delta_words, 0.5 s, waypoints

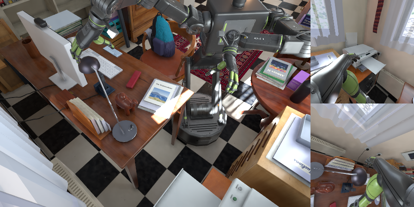R -234 460 599, 2 95 30, -91 15 -39, 96, tips 15 -25 115, 21 118 116, 4 119 118, -12 119 114, -28 116 94. L 276 599 580, -58 70 -42, -40 20 89, 96, tips 15 25 116, 21 -118 116, 4 -119 118, -13 -120 114, -28 -116 93. Camera 935, 0 79 61, 100 0 0

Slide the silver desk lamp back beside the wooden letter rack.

R right 23 up 17 away 15 tipaway 0t499500500i500500500m500500500r500500500l500500500 L near 1 tipaway 0t499500500l500500500
